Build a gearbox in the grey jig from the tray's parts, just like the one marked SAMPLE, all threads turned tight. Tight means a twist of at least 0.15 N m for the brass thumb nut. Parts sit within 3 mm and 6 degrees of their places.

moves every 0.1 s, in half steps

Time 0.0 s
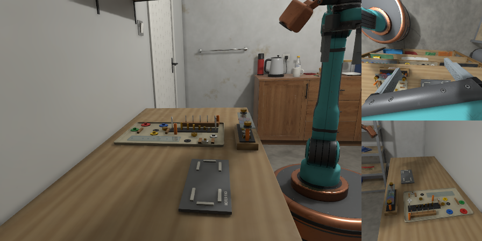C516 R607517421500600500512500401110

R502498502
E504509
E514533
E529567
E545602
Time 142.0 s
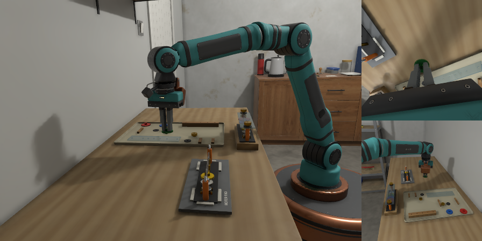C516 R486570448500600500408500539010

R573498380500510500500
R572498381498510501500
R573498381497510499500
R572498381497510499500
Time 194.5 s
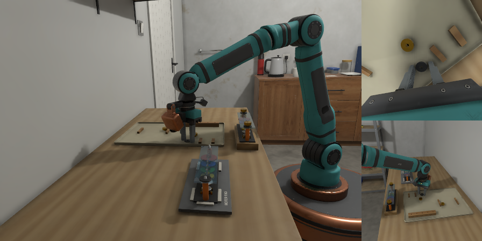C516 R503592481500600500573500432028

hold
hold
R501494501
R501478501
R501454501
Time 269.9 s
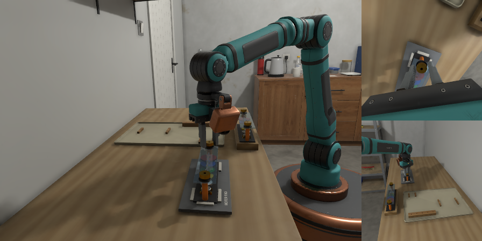C516 R518575424500600500586500550032

R501498503500360500500
R501496501500360500500
R501498502502360499500
R501496502502358499500
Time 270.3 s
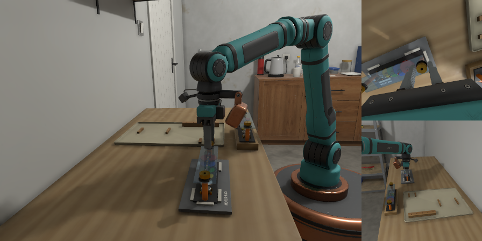C516 R518575424500600500521500598032

R500498502500366500500
R502496502500406500500
R502498500500450500500
R502496501
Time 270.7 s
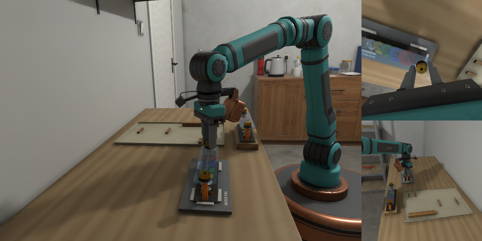C516 R518575424500600500460500592032

hold
hold
R501498503500502500468
hold
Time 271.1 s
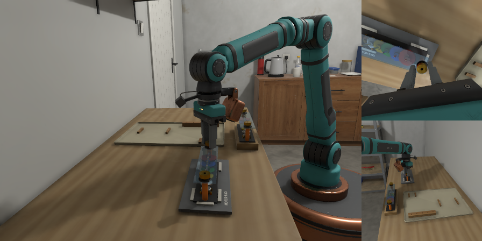C516 R518575424500600500459500591031

hold
hold
R502498501500508500500
R502498501500546500500
R502498501500590500500
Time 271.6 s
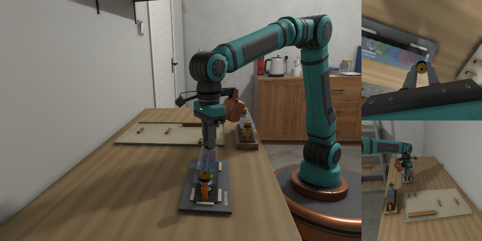C516 R518575424500600500466500594024

R501498503500624500500
R502498502500638500500
R502498502500642500500
R502498502500642500500
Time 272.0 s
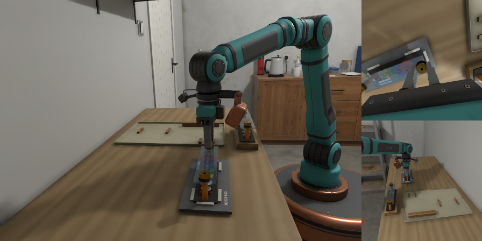C516 R518575424500600500541500591024

R503498501500640500500
R501498502500640500500
R501498501500640500500
R502498501500642500500
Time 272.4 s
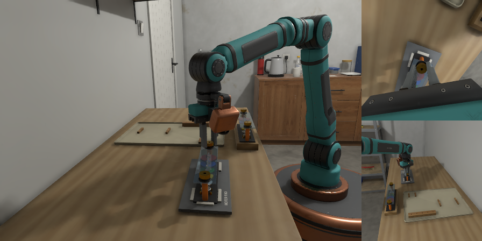C516 R518575424501600500595499531024

R501498503500642500500
R502498502500642500500
R502498502500640502500
R503498501501640502500
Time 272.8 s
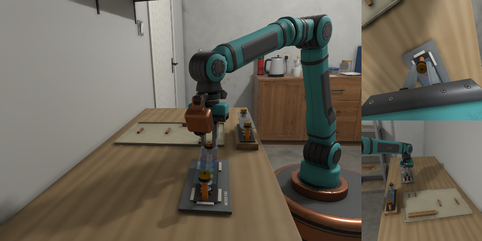C516 R518575424501600500587499450024

R501498502501640502500
R501498501500642500500
R502498501500642500500
R501498503500642500500
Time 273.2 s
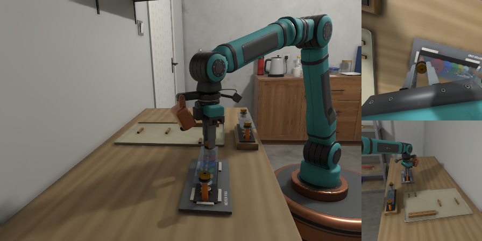C516 R518575424500600500531500405024

R502498502500640500500
R502498502500640500500
R502498502500640500500
R502498504500642500500
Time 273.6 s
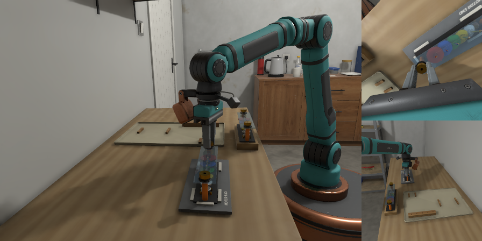C516 R518575424500600500451500413024

R502498503500642500500
R500498503500642500500
R501498503500640500500
R501498503500640500500
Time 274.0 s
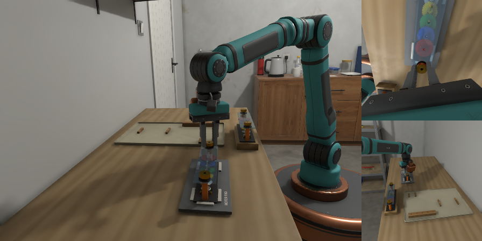C516 R518575424500600500401500489024

R502498502500640500500
R502498502500634500500
R503498501499596498500
hold
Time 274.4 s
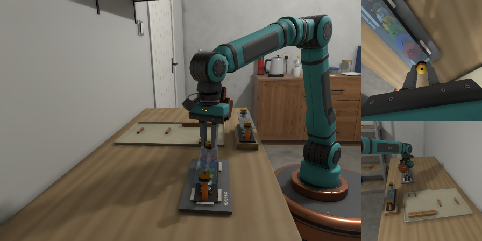C516 R518575424500600500421500561024

hold
hold
R501496501500500500500
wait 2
R501498501500454500510
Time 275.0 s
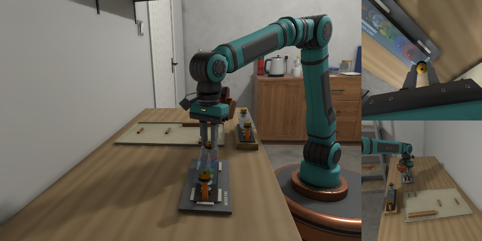C516 R518575424500600500425500567024

R501498501500410500508
R501498502500372500500
R501498502500364500500
R501498502500362500500
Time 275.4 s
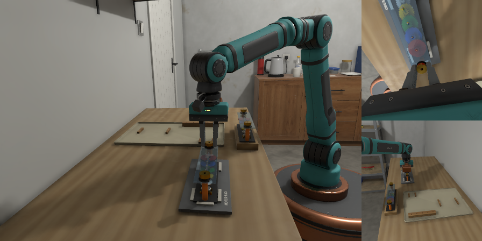C516 R518575424500600500401500511032

R502496502500362500500
R502496502500362500500
R503496503500362500500
R501496503500362500500
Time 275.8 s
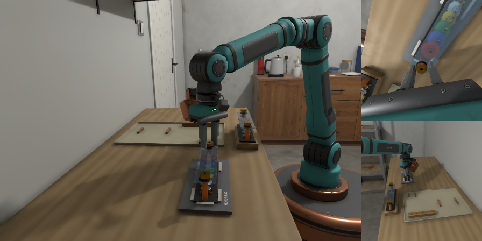C516 R518575424500600500424500435032

R502496501500362500500
R501496502498362501500
R503498501498362501500
R503498503498362500500
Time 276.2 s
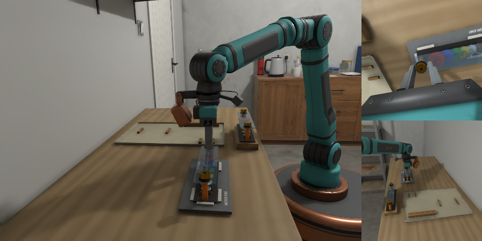C516 R518575424500600500495500400032

R502496502500368500500
R502496502500406500500
hold
hold
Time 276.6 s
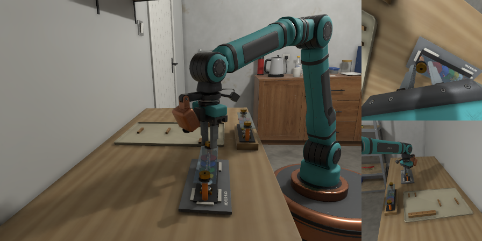C516 R518575424500600500554500416032

hold
hold
R501498503500500500468
hold
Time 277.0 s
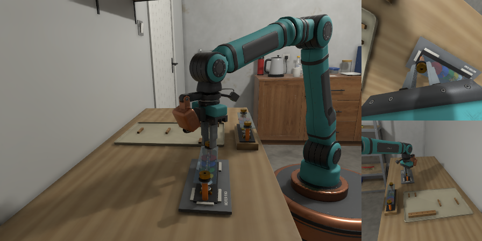C516 R518575424500600500554500416025

hold
hold
R502498501500508500500
R502498501500546500500
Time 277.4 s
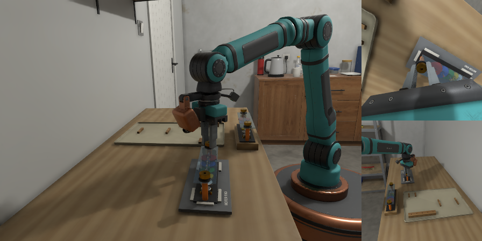C516 R518575424500600500552500415024

R502498501500590500500
R502498501500622500500
R501498503500634500500
R502498502500638500500
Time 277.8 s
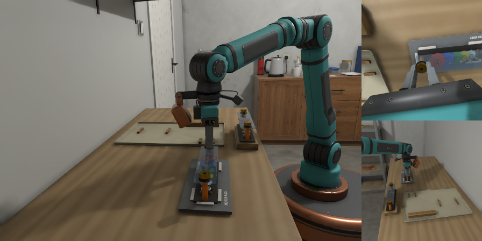C516 R518575424500600500486500401024

R502498502500638500500
R502498501500638500500
R503498501500638500500
R501498502500638500500
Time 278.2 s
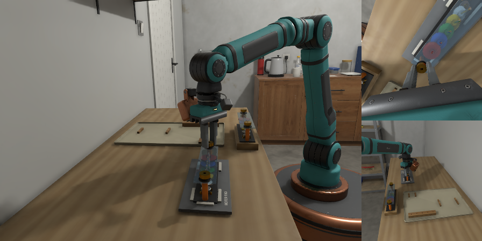C516 R518575424500600500418500443024

R502498501500638500500
R502498501500638500500
R501498503500638500500
R502498502500638500500
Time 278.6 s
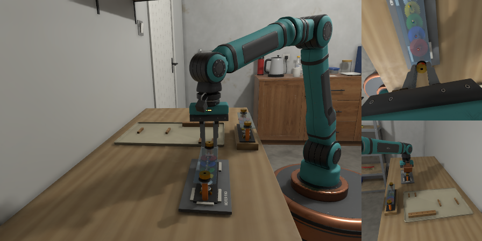C516 R518575424500600500401500511024

R500498502500632500500
R501498502500594500500
R501498502500550500500
R501496502500482500500
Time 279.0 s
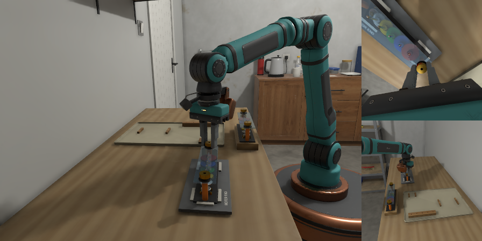C516 R518575424500600500424500566025

hold
hold
hold
hold
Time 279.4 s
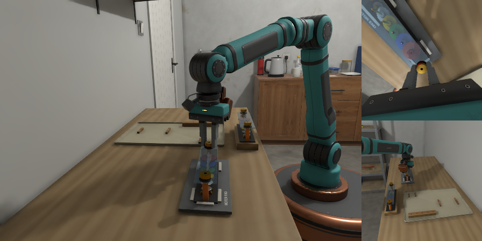C516 R518575424500600500417500555024

R502496503500516500500
R502496503500530500500
R502496503500530500500
hold
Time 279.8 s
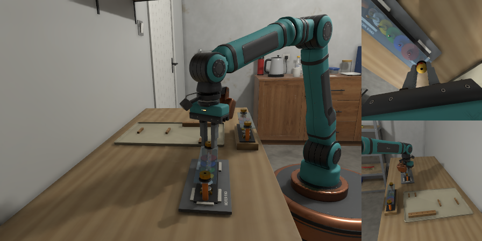C516 R518575424500600500424500566024

hold
hold
hold
R501496501499460501510
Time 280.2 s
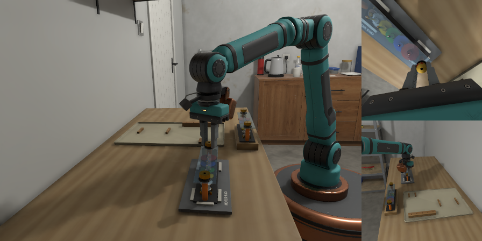C516 R518575424500600500425500566024

R501496501499418501508
R501496502500384500500
R501498502500382500500
R503498501500416500500
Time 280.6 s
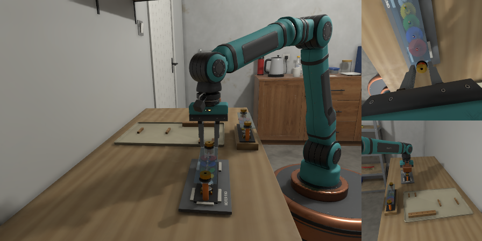C516 R518575424500600500400500509032

R502498502500456500500
hold
R502496502500498500500
hold
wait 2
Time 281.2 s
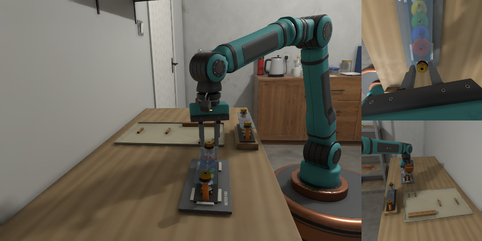C516 R518575424500600500400500498032

R500498502500500500468
hold
hold
hold
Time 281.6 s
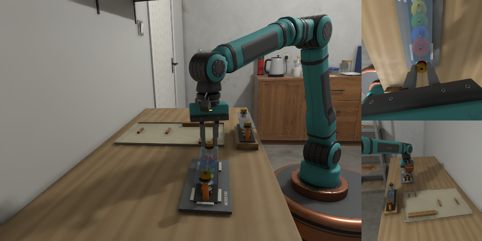C516 R518575424501600500400501498025

R502498502500508500500
R502498502500542500500
R502498502500582500500
R502498502500612502500
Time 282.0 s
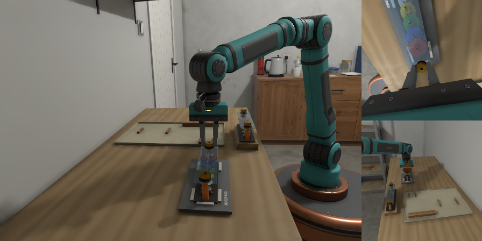C516 R518575424500600500403500526024

R502498502500616502500
R501498502500584500500
R501496502500468500500
hold
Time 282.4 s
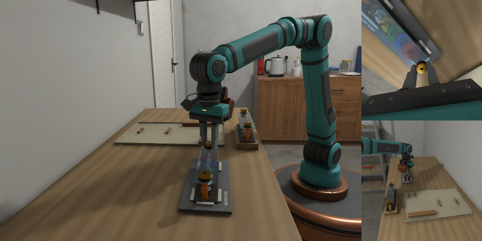C516 R518575424500600500420500560025

hold
hold
hold
R503496501500502500500
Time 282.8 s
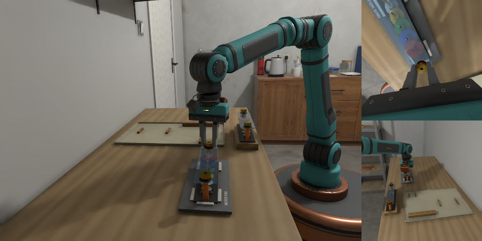C516 R518575424500600500408500538024

R503496501500516500500
R503496501500528500500
R501496502500528500500
hold
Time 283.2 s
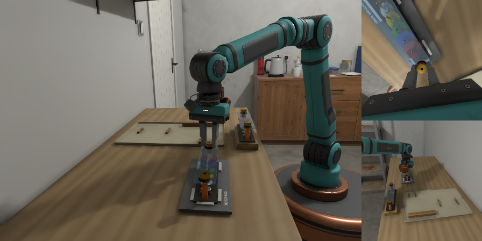C516 R518575424500600501413500549024

hold
hold
hold
R502496503498502501521
R502494503
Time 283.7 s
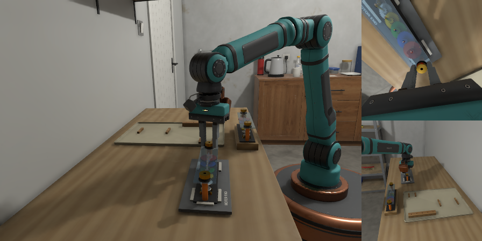C516 R518575424500600500414500550038

hold
R501492502500502500500
R501480502
R501462502
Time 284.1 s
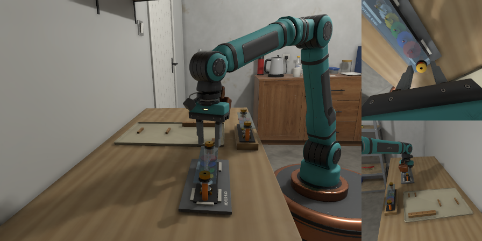C516 R518574424500600500414500551045

R503432501
R503406501
R503390501
R502390503
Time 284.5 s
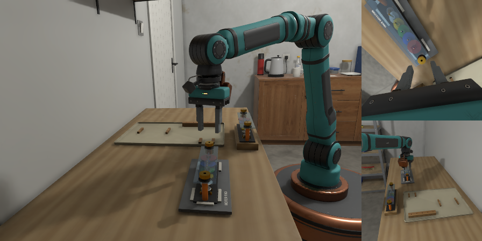C516 R518561424500600500414500551045

R502410503
R502434503
R501462502
hold
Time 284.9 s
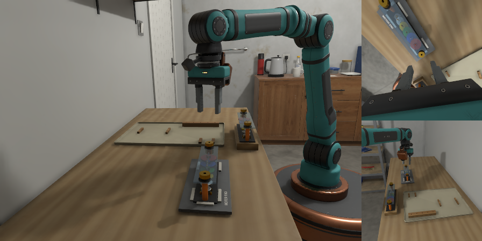C516 R518549424500600500414500551045

hold
hold
hold
hold
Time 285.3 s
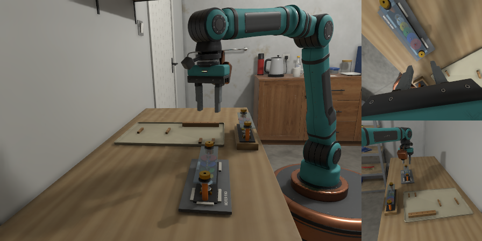C516 R518548424500600500414500551045

hold
hold
hold
hold
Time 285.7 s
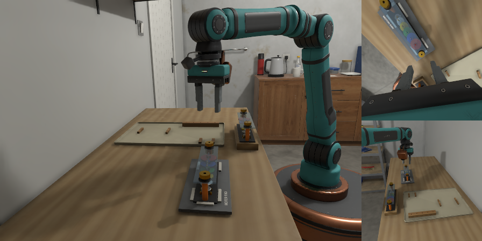C516 R518548424500600500414500551045

done
